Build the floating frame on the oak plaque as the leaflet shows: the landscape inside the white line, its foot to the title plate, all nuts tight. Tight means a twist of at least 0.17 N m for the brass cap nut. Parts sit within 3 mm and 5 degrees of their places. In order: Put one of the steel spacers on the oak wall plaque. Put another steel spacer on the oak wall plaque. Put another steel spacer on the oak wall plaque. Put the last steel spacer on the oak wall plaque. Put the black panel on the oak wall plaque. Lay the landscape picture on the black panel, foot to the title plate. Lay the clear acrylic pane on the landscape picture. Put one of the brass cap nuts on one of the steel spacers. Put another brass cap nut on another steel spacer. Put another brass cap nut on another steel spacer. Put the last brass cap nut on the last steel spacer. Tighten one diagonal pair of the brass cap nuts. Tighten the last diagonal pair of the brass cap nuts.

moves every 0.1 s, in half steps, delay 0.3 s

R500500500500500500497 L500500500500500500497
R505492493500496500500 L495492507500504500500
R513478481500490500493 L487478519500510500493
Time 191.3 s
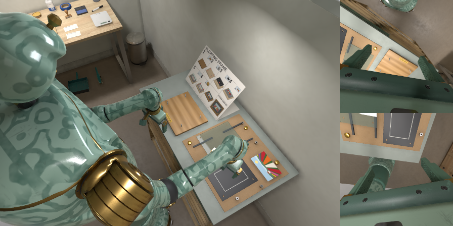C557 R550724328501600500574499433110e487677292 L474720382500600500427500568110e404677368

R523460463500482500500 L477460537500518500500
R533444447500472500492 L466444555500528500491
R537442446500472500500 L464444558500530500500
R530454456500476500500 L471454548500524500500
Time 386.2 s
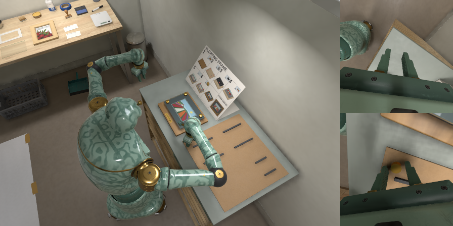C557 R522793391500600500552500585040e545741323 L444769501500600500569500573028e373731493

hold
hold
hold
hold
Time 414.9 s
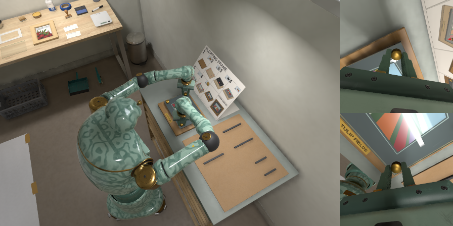C557 R510783419499600500599501484024e534707354 L519785478500600500590500457024e447743475

R500500498496622499500 L498500500502622500500
R502500498496622499500e481476510 L498500500502622500500
R502500498495622497500e487484507 L498500500502622500500
R502500498495614497500 L498500500502614502500
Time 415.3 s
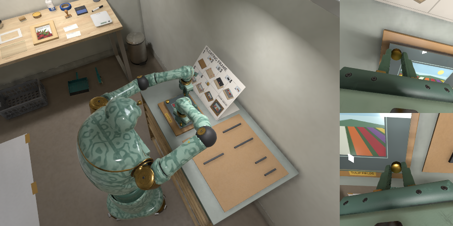C557 R510783419499600501558501419024e530700355 L519785478500600500533500406024e448746474

R502500498498574498500 L498500500502574502500
R502500498498528498500 L498500500502528500500
hold
hold
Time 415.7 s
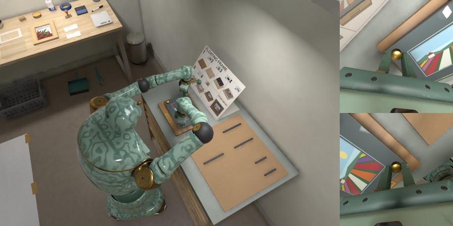C557 R510783419499600500468500405024e525693357 L519785478500600500443500418024e450750471

R500498500500500500500 L500498500500500500500
hold
hold
hold
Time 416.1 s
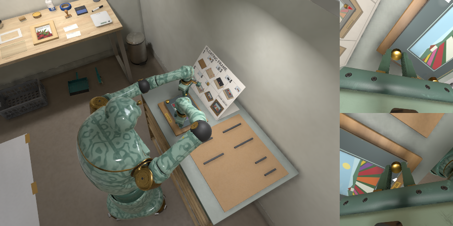C557 R510783419499600500462500407024e525693357 L519785478500600500438500421024e450750471

R500500500500500500500 L500498500500500500500
hold
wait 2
R500500500500490500514 L500500500500490500514
R500500498500448500510 L498500500500448500510
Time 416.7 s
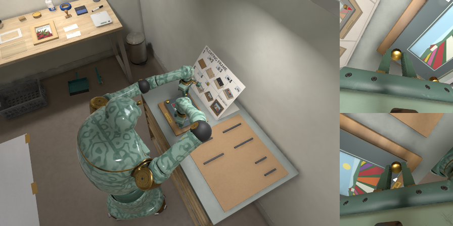C557 R510783419499600500462500408024e525693357 L519785478500600500438500422024e450750471

R500498498500406500500 L498500500500404500500
R500498498502384500500 L498498498500384500500
R500498498502380502500 L500496498500382500500
R498500498502380502500 L500498498498382500500
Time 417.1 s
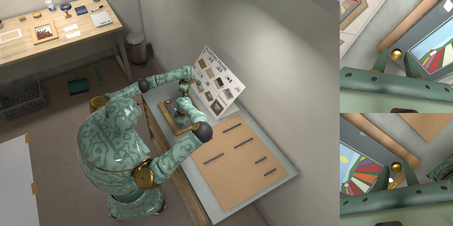C557 R510783419499600500496500400034e528697356 L519785479500600500468500405038e449749472

R498500500502382500500 L500500500498380500500
R500500500502382500500 L498498500498380500500
R498500498502382502500 L498498498498380500500
R500500498502382502500 L500498498500382500500
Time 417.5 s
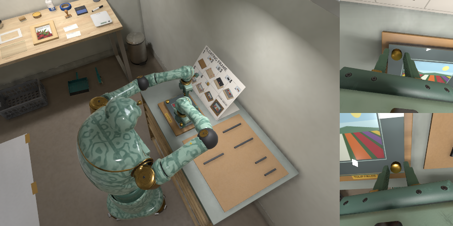C557 R510783419500600500574500433034e534707354 L519785478500600500552500415034e448745474

R498500498502380500500 L500498498500382500500
R498500500502380500500 L500498500498382500500
R498500500502382500500 L500498498498382500500
R500500500502382500500 L500498498500382500500
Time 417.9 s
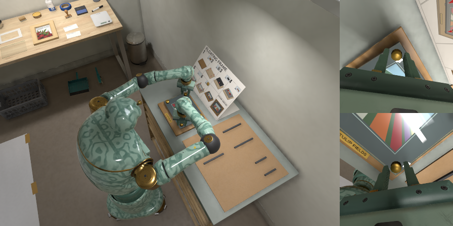C557 R510783418500600500599500513034e537716352 L519785478500600500599500485034e447741476

R500498498502382502500 L498498498500380500500
R498498498502382502500 L498498500498380500500
R498500500502382500500 L500498500498382500500
R500500500502380500500 L500498498498382500500
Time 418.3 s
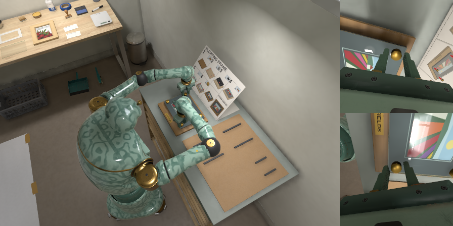C557 R510783419499600500554500584034e539725352 L519785478500600501575500566034e446737477

R500500498502380500500 L500498498500382500500
R498500498502382502500 L498498500500380500500
R498500500502382502500 L500498500498382498500
R498500500502382502500 L500498500498382498500
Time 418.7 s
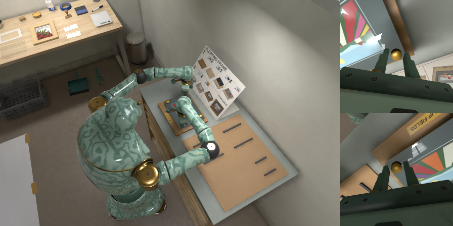C557 R510783419499600500481500598034e539732352 L519785478500600500509500600034e446734477

R498500500502382500500 L500498498498382500500
R500498498502382500500e491544506 L500498498498382500500
R500498498502382502500 L500498498500382500500
R498500500502382502500 L498498498500382500500e500472498
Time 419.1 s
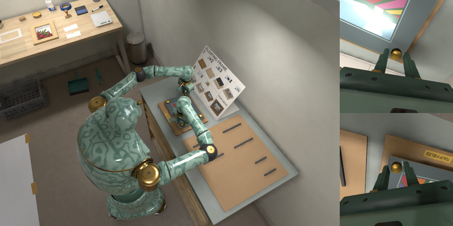C557 R510783419499600500413499549034e538740353 L519785479500600500430500571034e446730477

R498500500502398500466e493522503 L498496498498396498466
R498500498502478500500 L498498500498478498500
R500498498500568500500 L500498500500568500500
R500500498498614498500 L500498500502614500500
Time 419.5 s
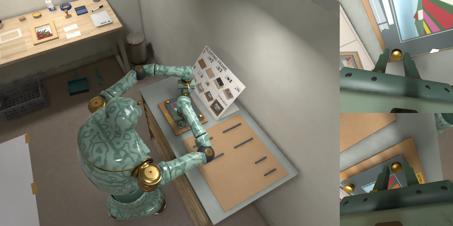C557 R510783419500600500409500459024e536750354 L519785478500600500401500486024e446724477

R500500498496624499500 L500500500502622500500
R500500498496626499500 L500500500502624500500
R500500498498624498500 L498500500502622500500
R500500498498624498500 L498500500502622500500
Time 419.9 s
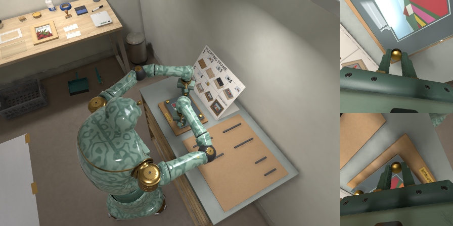C557 R510783419500600500401500510024e537745353 L519785478500600500408500538024e446727477

R500500498496622499500e502458500 L498500500502622500500
R500500498496624499500 L498500500502622500500
R500498498496622499500 L498500500502622500500
R500498498496622499500 L498500500502622500500
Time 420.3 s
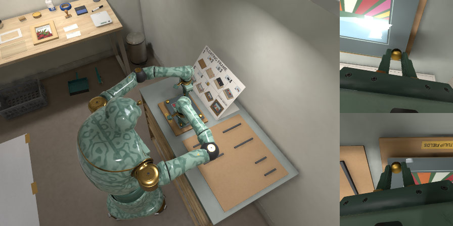C557 R510783419499600501456499590024e539733352 L519785478500600500483501599024e446733477

R500498498496622499500 L498500500504622499500
R500498498496622499500 L498500500504622499500
R500498498496624499500 L500500500502624500500
R500498498496624499500 L500500498502624500500
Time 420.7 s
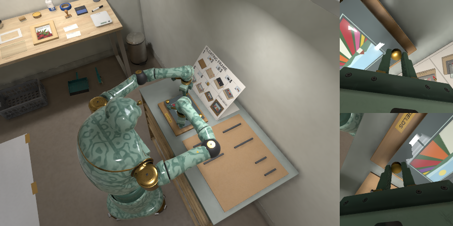C557 R510783419499600501542499591024e539723352 L519785478500600500566500575024e446738477

R500498498496624501500 L498500498502624500500
R500498498498624500500 L498500498502624500500
R500498500498624498500 L497500496500624500500
R500498500498624498500 L498500498500622500500
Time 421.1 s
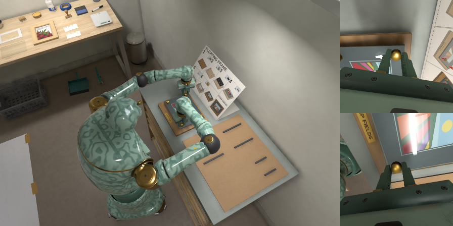C557 R510783419499600500597501524024e536714353 L519785479500600500600500497024e447742476

R500498500500624498500 L498500500502624500500
R502498500500622498500 L498500500502624500500
R502498500498622498500 L496500501502624500500
R502498500498626498500 L498500500502624500500
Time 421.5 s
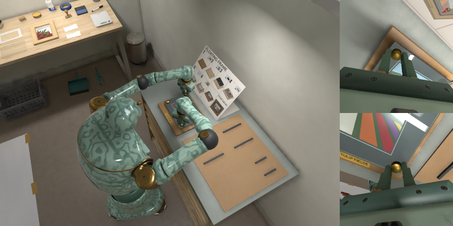C557 R510783419499600500580501439024e533704354 L519785478500600500560500420025e448745474

R502498498498616498500e481476510 L498500500502616500500
R500498498498574498500 L498500500500574500500
L500500500500528500500
hold
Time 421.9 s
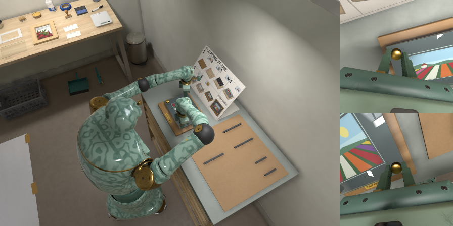C557 R510783419499600500505500400024e528696356 L519784478500600500477500403025e449749472

R500498498500502500500
R500498498500504500500 L500500500502504500500
R500498498500520500500 L500500500502520500500
R500498498498534500500 L500500500500532500500
R500498498498528498500 L498500500500526500500
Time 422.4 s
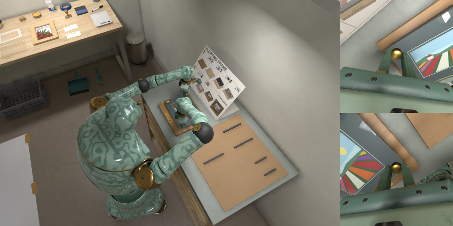C557 R510783419500600500493500400024e527696356 L519784478500600500465500406024e449749471

hold
R498498498500504500500
hold
R498498498500504500500 L500500500500504500500
